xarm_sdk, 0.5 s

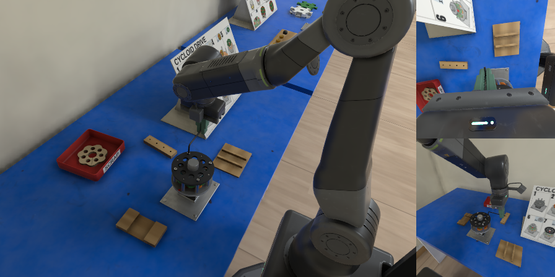R 475 -142 160, 2 -15 -99, -100 2 -2, 3. Base. Camera 219 444 736, 27 -67 -69, -89 -45 9
arm.set_servo_cartesian([474.9, -142.1, 159.7, -179.0, -8.7, -91.2])
arm.set_gripper_position(24)
base.move(0.0, 0.0, 0.0)

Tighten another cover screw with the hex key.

arm.set_servo_cartesian([460.1, -141.1, 159.0, -180.0, -8.5, -98.2])
arm.set_gripper_position(3)
base.move(-0.2, 0.2, 0.0)
